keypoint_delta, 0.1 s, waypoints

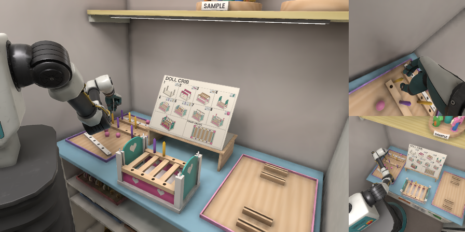R -353 496 1196, -1 100 0, 10 0 100, 27, tips 15 26 125, 24 68 125, 6 68 125, -10 40 66, -21 39 60. Base. Camera 601, 1 40 92, 100 -3 0

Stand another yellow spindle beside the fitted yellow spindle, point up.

R498524502501500511499500489t500506500i500494500m500494500r500500500l501500499 B500500500
